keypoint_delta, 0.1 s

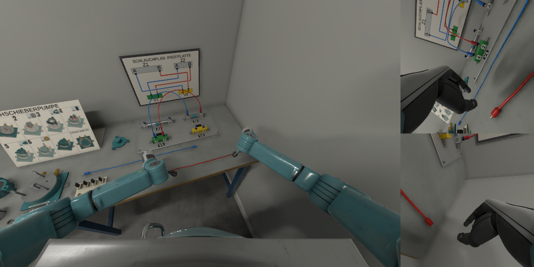R 291 570 456, 65 74 15, -11 -10 99, 11, tips 15 29 124, 15 65 126, 6 44 74. L -272 606 324, -51 86 4, 29 22 -93, 11, tips 15 -29 124, 16 -65 125, 7 -44 74. Base. Head 0 49. Camera 688, 0 75 66, 100 0 0

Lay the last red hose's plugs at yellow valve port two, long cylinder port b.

R503508501495506498487510506t500500500i500500500m500500500 L498496499492491468490498478t500500500i500500500 B500500500 E500500
